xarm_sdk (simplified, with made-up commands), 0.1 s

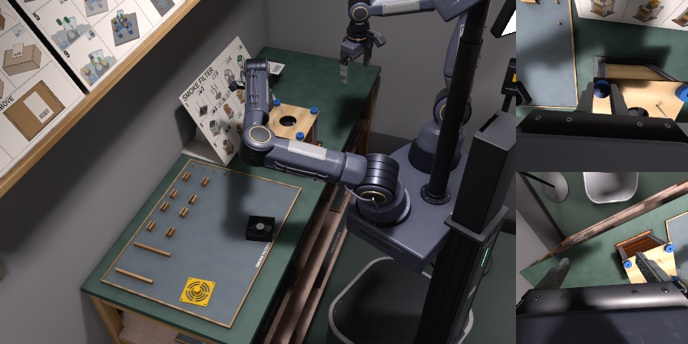R 362 -106 327, 0 0 -100, 0 100 0, 110. L 548 154 173, 0 0 -100, 31 -95 0, 25. Base. Camera -480 1140 1345, 53 -49 -70, -72 -69 -7
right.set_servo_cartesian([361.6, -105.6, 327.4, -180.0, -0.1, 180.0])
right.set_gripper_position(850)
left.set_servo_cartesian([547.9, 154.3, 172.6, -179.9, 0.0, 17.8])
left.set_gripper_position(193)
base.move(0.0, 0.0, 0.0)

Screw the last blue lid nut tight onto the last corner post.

right.set_servo_cartesian([361.6, -105.6, 327.7, -180.0, -0.1, 180.0])
left.set_servo_cartesian([549.0, 154.2, 171.8, -179.4, 0.1, 3.8])
left.set_gripper_position(0)
base.move(-0.1, 0.0, 0.0)
